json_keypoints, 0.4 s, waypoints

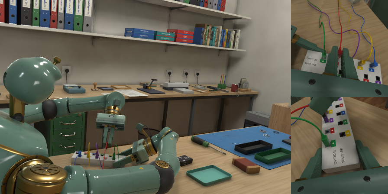R 612 -12 15, -60 62 -50, 72 70 1, 60. L 577 14 88, -58 -56 -59, -70 72 0, 8. Camera -63 -754 464, 72 67 -19, 69 -72 10
{"right": {"points": [684.5, -86.9, 74.9, 583.5, -40.1, 15.0, 640.7, 15.7, 15.4]}, "left": {"points": [646.6, 82.0, 158.2, 567.1, 24.6, 87.5, 586.8, 4.3, 87.5]}}

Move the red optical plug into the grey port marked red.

{"right": {"points": [683.9, -86.7, 74.1, 587.0, -36.7, 12.9, 637.1, 12.1, 13.5]}, "left": {"points": [642.4, 77.7, 127.9, 565.6, 17.3, 57.5, 579.7, 2.8, 57.5]}}
